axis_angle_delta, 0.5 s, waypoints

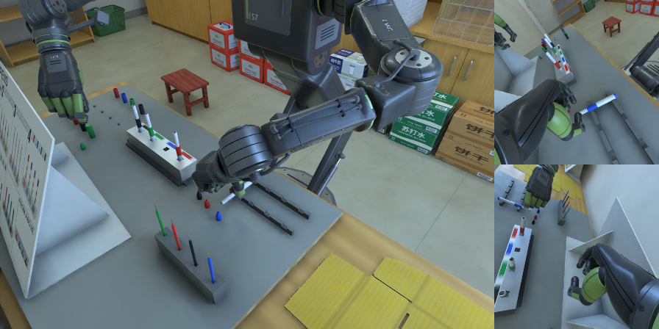R 615 -59 984, -1 0 -100, 46 89 0, 9, tips 18 30 106, 18 65 107, 6 43 74, -10 40 66, -22 39 60. L 484 237 871, -17 -1 -99, -1 100 -1, 10, tips 17 -29 106, 18 -65 108, 6 -43 74, -10 -41 66, -21 -40 59. Base. Camera 790 610 1361, -52 -54 -66, -70 72 -3

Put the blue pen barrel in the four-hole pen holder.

right position: -0.1 0.0 0.0; gripper: 0.9; thumb: 0.0 0.0 0.0; index: 0.0 0.0 0.0; middle: 0.0 0.0 0.0; ring: 0.0 0.0 -0.1; little: 0.1 0.0 0.0
left position: 0.1 -0.2 -2.5; rotation: 0.99 0.15 0.07 0.2; gripper: 1.0; thumb: 0.0 0.0 0.0; index: 0.0 -0.1 0.0; middle: -0.1 0.0 0.0; ring: 0.0 0.0 -0.1; little: 0.0 0.0 0.0
base: 0.0 0.0 0.0
